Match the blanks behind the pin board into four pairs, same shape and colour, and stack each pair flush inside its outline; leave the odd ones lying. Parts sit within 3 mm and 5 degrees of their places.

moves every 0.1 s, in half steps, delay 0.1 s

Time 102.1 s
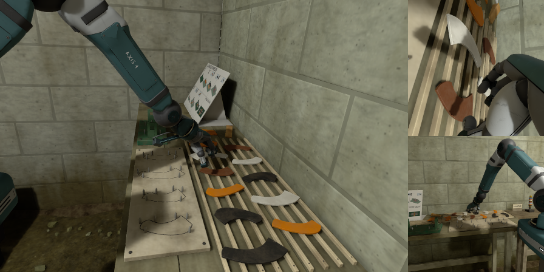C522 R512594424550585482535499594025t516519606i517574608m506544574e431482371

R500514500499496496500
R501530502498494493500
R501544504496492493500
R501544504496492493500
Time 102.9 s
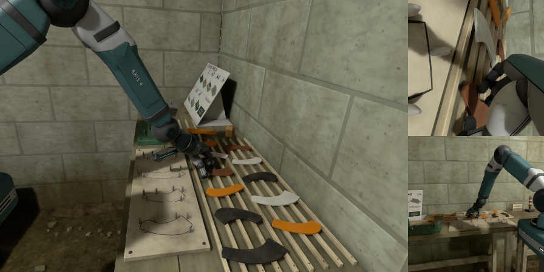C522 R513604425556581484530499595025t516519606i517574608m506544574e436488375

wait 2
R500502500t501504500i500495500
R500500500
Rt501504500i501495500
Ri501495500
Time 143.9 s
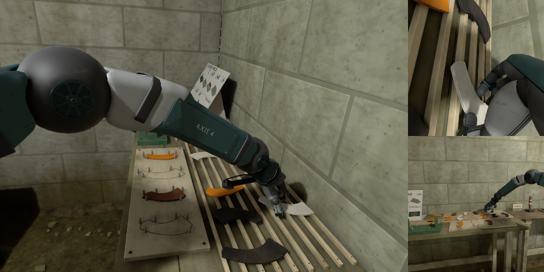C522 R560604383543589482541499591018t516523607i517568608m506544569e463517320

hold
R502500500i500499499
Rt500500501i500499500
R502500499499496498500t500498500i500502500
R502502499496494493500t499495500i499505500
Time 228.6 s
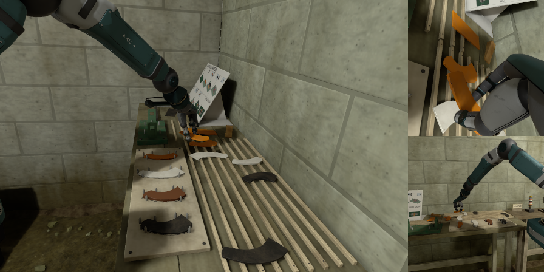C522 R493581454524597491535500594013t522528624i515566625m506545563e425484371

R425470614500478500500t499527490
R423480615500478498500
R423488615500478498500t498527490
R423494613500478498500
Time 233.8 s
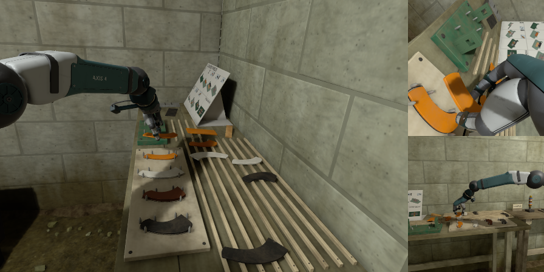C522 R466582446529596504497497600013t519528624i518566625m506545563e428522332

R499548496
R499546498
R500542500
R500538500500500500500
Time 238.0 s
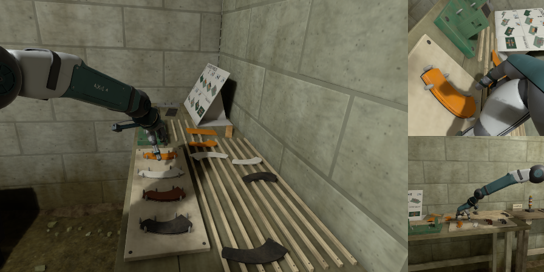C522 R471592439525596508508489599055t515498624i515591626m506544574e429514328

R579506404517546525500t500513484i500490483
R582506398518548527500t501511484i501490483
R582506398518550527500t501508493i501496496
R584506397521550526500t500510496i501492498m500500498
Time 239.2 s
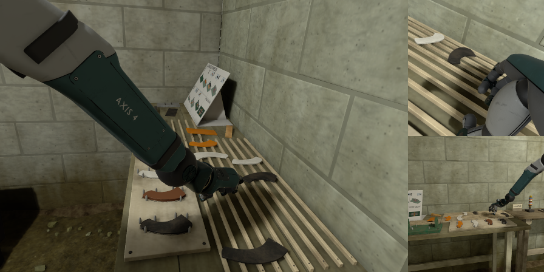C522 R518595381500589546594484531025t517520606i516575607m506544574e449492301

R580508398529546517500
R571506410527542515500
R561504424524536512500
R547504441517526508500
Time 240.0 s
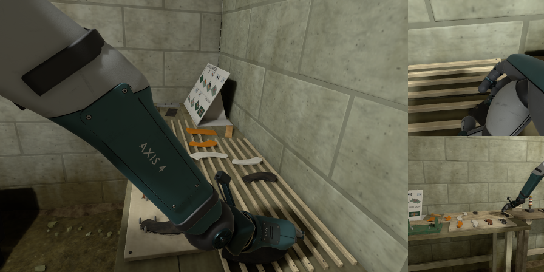C522 R542597353513572569598499482027t517518606i516576607m506544574e459493290

hold
B502500500
B507500500
R500500500 B515500500
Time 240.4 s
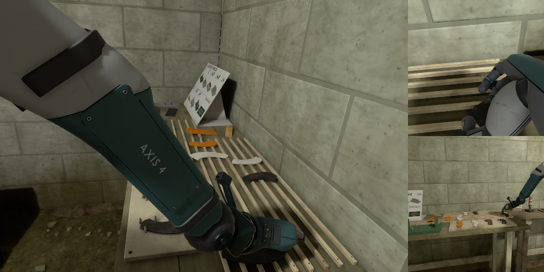C522 R542597353513571569598499482027t517518606i516576607m506544574e459493290

B523500500
B531500499
B539500499
B546500499
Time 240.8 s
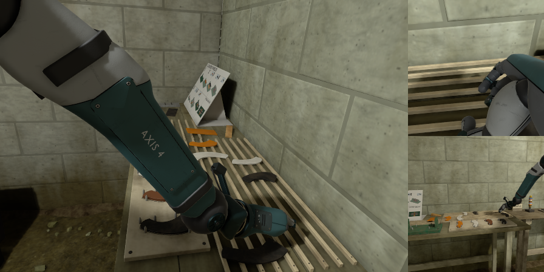C522 R540597363514571569598499482027t517518606i516576607m506544574e458493299

B552500500
B557500500
B562500500
B566500499
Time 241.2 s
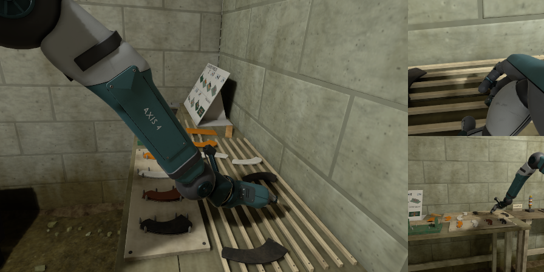C522 R536597385514571569598499482027t517518606i516576607m506544574e453493319

B570500499
B573500500
B575500500
B575500500
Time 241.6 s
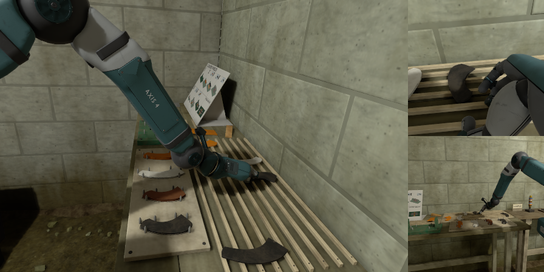C522 R530597414514571569598499481027t517518606i516576607m506544574e448493347

B575500499
B573500500
B572500500
B569500500
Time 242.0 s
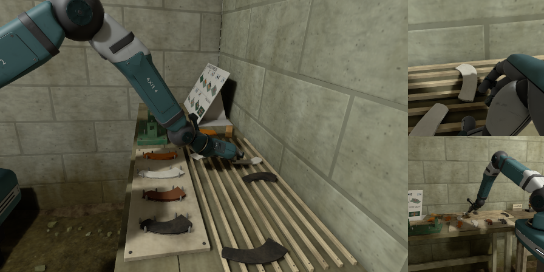C522 R523597444514571569598499481027t517518606i516576607m506544574e441493378

B565500499
B560500500
B555500500
B549500500
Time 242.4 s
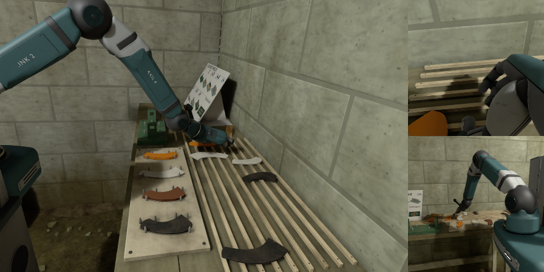C522 R518597470514571569598499481027t517518606i516576607m506544574e436493404

B543500500
B536500500
B528500500
B520500500
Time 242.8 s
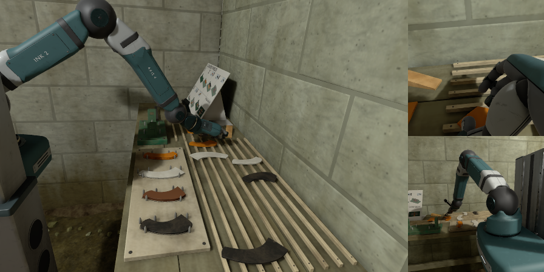C522 R515597486514571569598499481027t517518606i516576607m506544574e432493423

B512500500
hold
hold
hold
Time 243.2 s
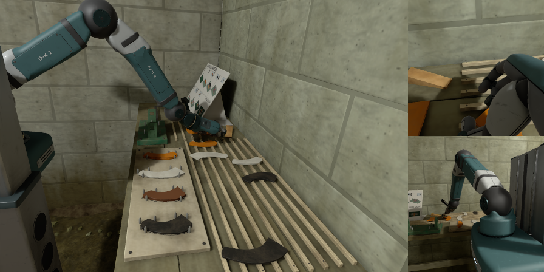C522 R514597491514571569598499481027t517518606i516576607m506544574e431493428

hold
R506500483500504500500
R513500462500506500500
R523500440500510500500
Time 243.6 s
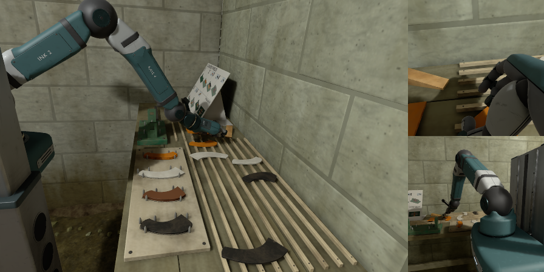C522 R515597488515571568598499480027t517518606i516576607m506544574e431493428

R528500425500514500500
R535500404500518500500
R539498390500520500500
R543500383500522500500
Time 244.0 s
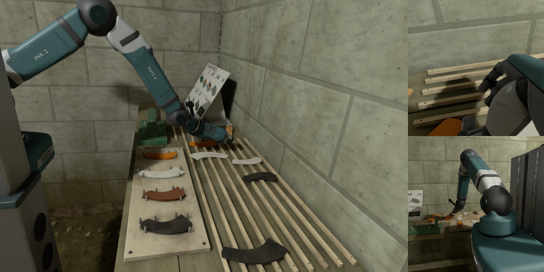C522 R521597471522571567595499469027t517518606i516576607m506544574e433492421

R543500383500522500500
R543500383500522500500
R543500383498520500500
R543500381498520500500
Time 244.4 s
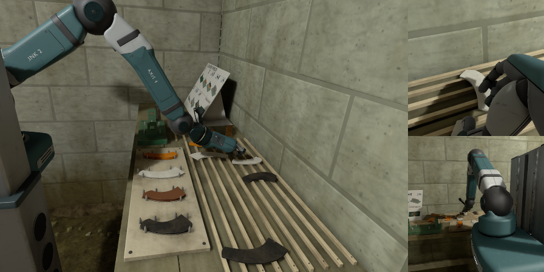C522 R530597448532571563589499455027t517518606i516576607m506544574e436491412

R542500385500520500500
R537500396500520500500
R532502411500516500500
R525500432500512500500
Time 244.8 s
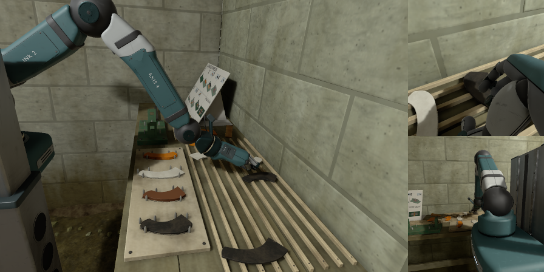C522 R539597426540571558583499444027t517518606i516576607m506544574e439492403

R516500450500508500500
R509500471
hold
hold
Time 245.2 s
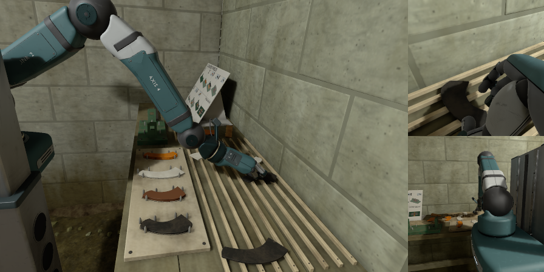C522 R542597417543571556580499439027t517518606i516576607m506544574e441493398

R499500498500500500500
R498502500
R499518504
R501534506500500498500
R501536506
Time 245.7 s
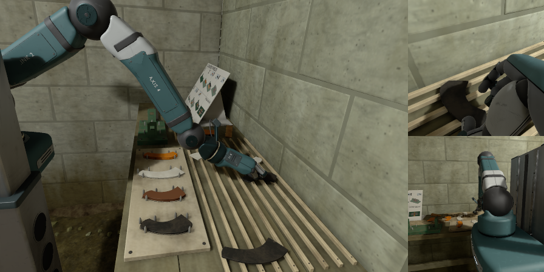C522 R542598417543571556580499439027t517518606i516576607m506544574e441494398

R500524502
R498512501500500500500
hold
R500500500
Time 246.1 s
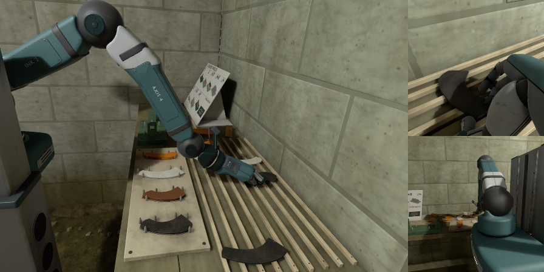C522 R542604418543571556580499440027t517518606i516576607m506544574e444498399

hold
Rt500504500i500495500
hold
Rt500504500
Rt500503500i500495500
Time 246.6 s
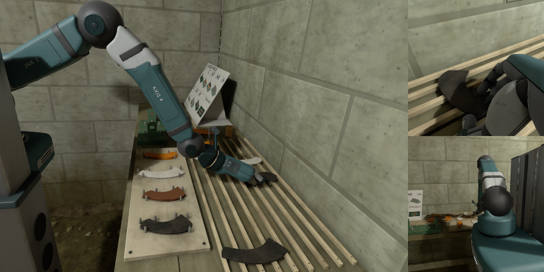C522 R542604418543571556580499440022t516521606i517572607m506544574e444498399

Ri500495500
hold
Rt500499500i500498500
Rt500501499i500497499m500500498
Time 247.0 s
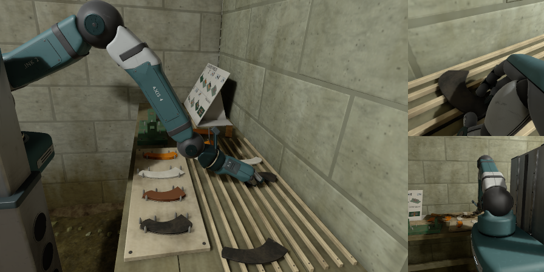C522 R542604418543571556580499440017t516523606i517567608m506544574e444498399

Rm500500497
Rt500502499m500500497
Ri500498500m500500497
R502500500495496505500m500500497
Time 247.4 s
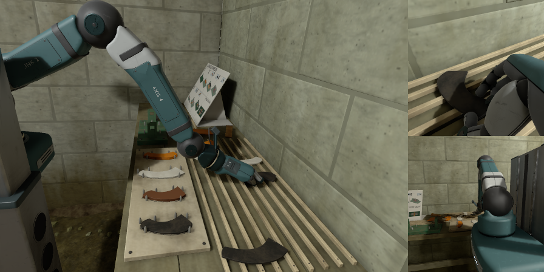C522 R542604418543571556580499440017t516524606i517567607m506544571e444498399

R502500500487492509500m500500497
R503500503483486512500i500497499
R507498504478484515500
R507498504476482515500t500502500m500500499
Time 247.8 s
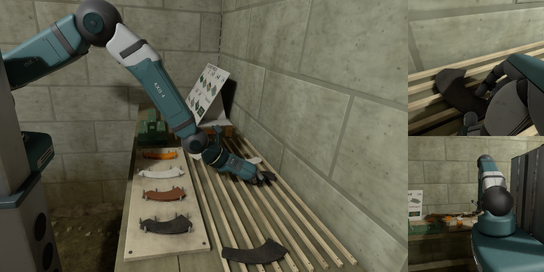C522 R542604418535579551584499445016t517524606i517567608m506544568e443497399

R508498502478482513500
R506500501481484510500
R504500501486488507500
hold
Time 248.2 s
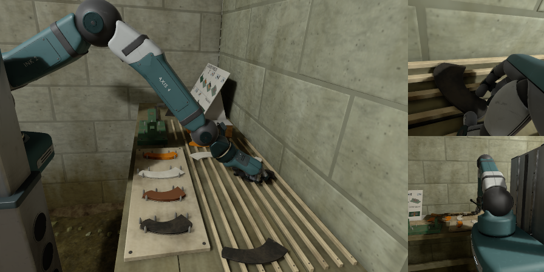C522 R543604418522588542590499456016t517524607i517567608m506544567e443497399

R502502500498498501500
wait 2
R500500502t500501499m500500499
R500498502i500499500m500500499
R500488500t500499500i500501500m500500501
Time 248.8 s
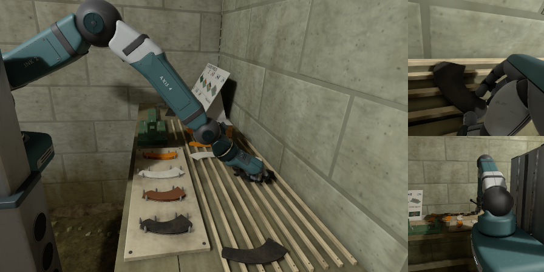C522 R543604418520589541591499458016t517524607i517567608m506544567e443497399

R500474500t500496500i500503500m500500501
R500464500t499495501i499505500
R500462500t499497500i499505500m500500502
R500474500m500500504
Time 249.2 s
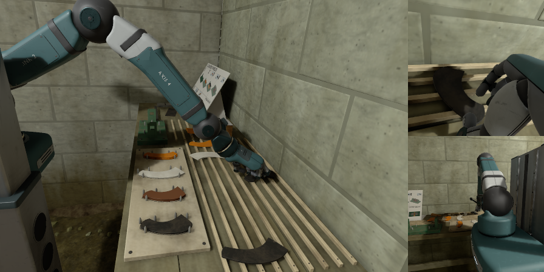C522 R543600418520589541591499458020t517521607i517569608m506544567e441494399

Rt500501499m500500505
Rm500500504
Rm500500503
hold
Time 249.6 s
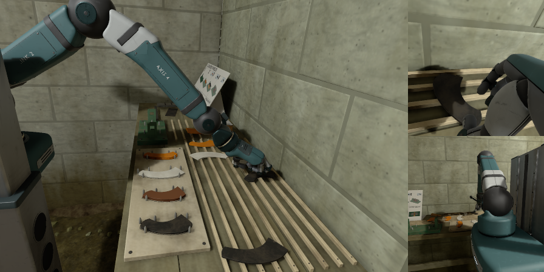C522 R543597418520589541591499458022t516521606i517572608m506543572e440493399

Rt501498504i499504506
Rt502490513i498514514
Rt501478517i499525516
Rt499471513i500528510
Rt499476505
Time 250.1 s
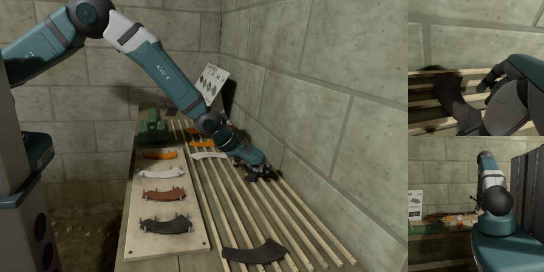C522 R543597418520589541591499458038t518512618i514587622m506543574e440493399

Rt498487500
Rt498495499i500502500
Ri500501500
Rt499499500
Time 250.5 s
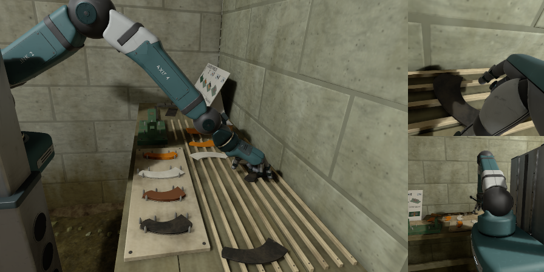C522 R543597418520589541591499458071t516488623i515605623m506543574e440493399

R500498500t500505501i500490502
R500492500505506497500t500511501i500487501
R498488500512512493500t500513501i500488500
R494488499522518487500t500512501i500494499
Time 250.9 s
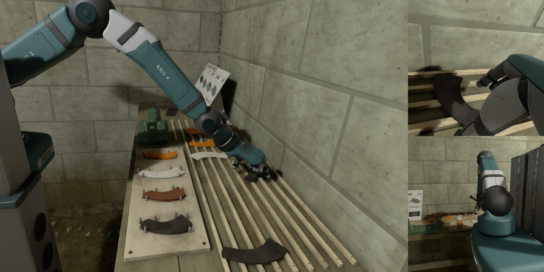C522 R544596418521588542590499457064t515491624i515596627m506543574e440492399

R493492496527522484500i500492499
R495496497524520485500i500488500
R496498499519514490500t500501498i500488500
R498500500510508494500t500506499i500489500
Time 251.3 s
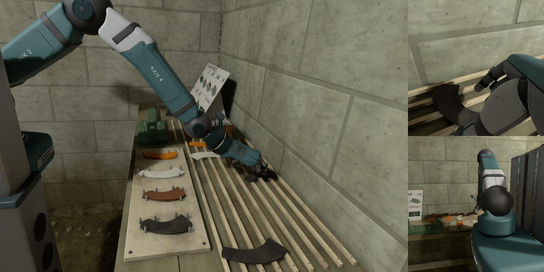C522 R543593418536578552583499444045t515504625i515585625m506543574e439491398

Rt500509499i500495500
Rt500510500i500496500
R500500500500500500500t500511500
Rt500503500i500494499
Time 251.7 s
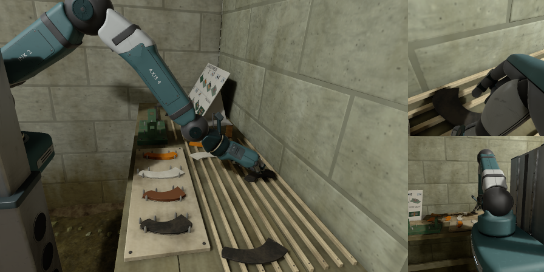C522 R543593418540574554581499442033t515512624i515575625m506543574e439491398

Rt501515498i502482496m500500498
R500502500t500503500i500496500m500500501
R500514502t501515498i501490498m500500498
R500526502t499497501i498511502m500500502
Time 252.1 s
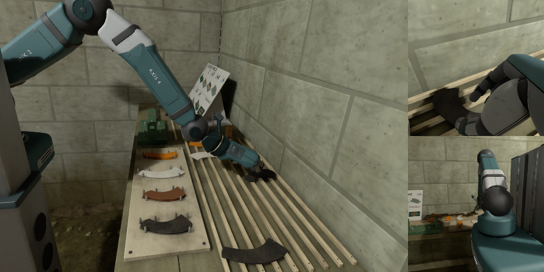C522 R543593418540574554581499442015t516523624i517563623m506543573e439491398

R500534502i499509501m500500501
R500534500t499493501
R500528500
R500518500
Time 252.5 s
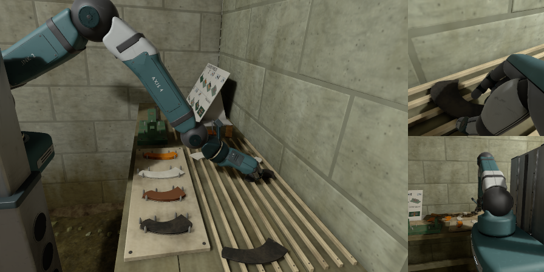C522 R543600418539574554581499442022t515521625i515573625m506543574e442495399

R500508500
hold
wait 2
Rt500506500i500496500
hold
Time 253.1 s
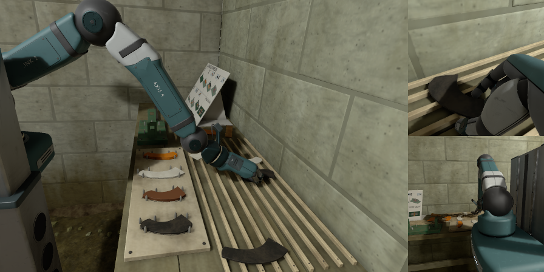C522 R543602418540574554581499442023t515520625i515574625m506543574e443497399

Rt500506500i500495500
Rt500505500i500495500
Rt500505500i500495500
Rt500503499i500497499
Rt501507498i501493498m500500498
Rt501512497i501488497m500500497
Rt501513496
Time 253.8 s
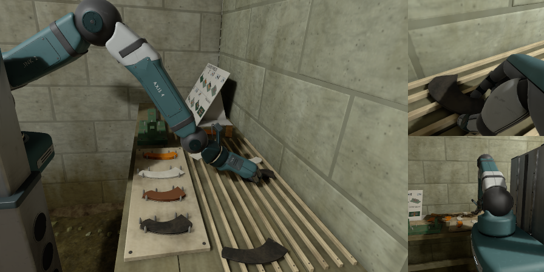C522 R543602418540574554581499442014t515527624i515569625m506543573e443496399

Rt501513497i502487497m500500497
Rm500500497
Ri502487497m500500497
R500496500m500500497
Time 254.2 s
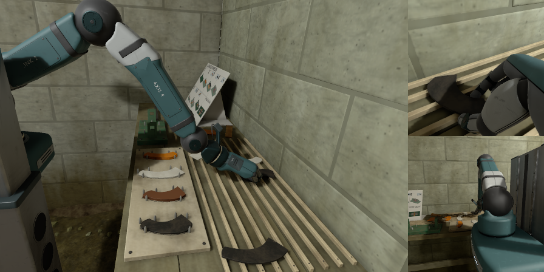C522 R543602418540574554581499442013t515528624i516568625m506543570e443496399

R500486500
R501476496494496499500m500500497
R503466488486492497500
R508462477475486492500m500500497
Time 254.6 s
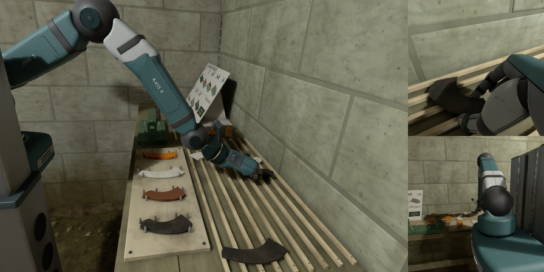C522 R543599418539576553582497443014t515527624i516568625m506543566e442495399

R510464467464480489500
R511470462454474487500
R514470460448472484500m500501498
R512472458445472483500
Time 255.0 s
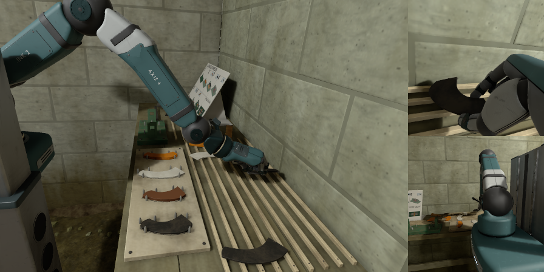C522 R545592410539585536589476460014t515527624i515568625m506543564e439491396

R513472456444474485500
R513474456442474486500
R512476458442476486500
R510478457441476488500
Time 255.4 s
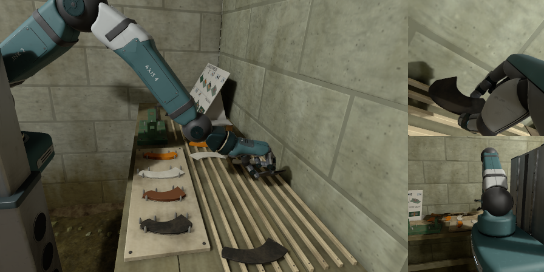C522 R548587400544589508590456492014t515527624i515568625m506544563e438489393

R510478457441478488500
R512478458441480488500
R512482458439480487500
R510488457439482489500
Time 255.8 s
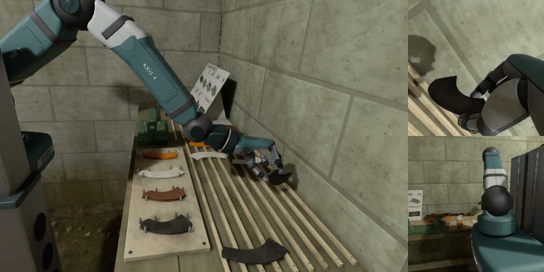C522 R551582390553582479584452526014t515527624i515568625m506544563e437489391

R510494457439484489500
R510496457439484489500
R511498455436486491500
R511498455436488491500
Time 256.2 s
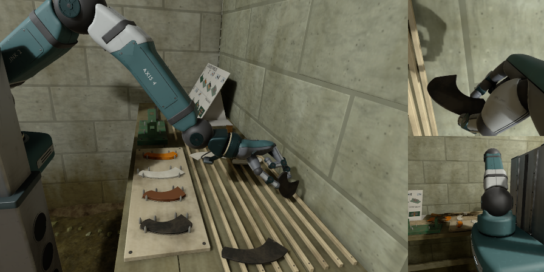C522 R554580381563562454576464555014t515527624i515568625m506544563e439490389

R511500455436490491500
R510502457442492492500
R509502463450494494500
R507502471460496497500
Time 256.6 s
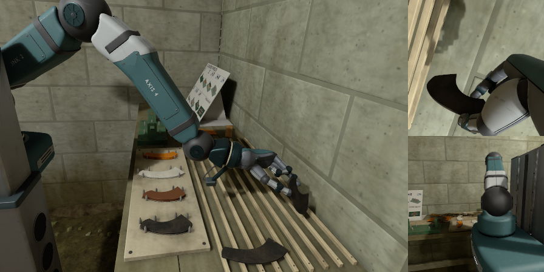C522 R557579371570534438569487571014t515527624i515568625m506544563e442494387

R505500479470498497500
R503500486482500498500
hold
hold
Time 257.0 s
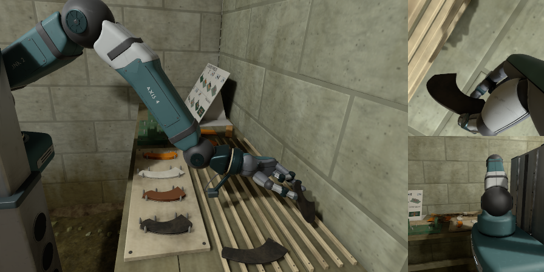C522 R558579367572521434568499573014t515527624i515568625m506544563e443497385

R498498500500500500500
hold
R500506500
R498522500
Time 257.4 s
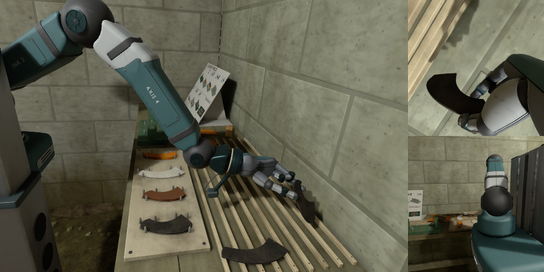C522 R557578367572521434568499573014t515527624i515568625m506544563e443497385

R490532508
R474534521500498502500
R466528529506498508500
R465520533518500519500
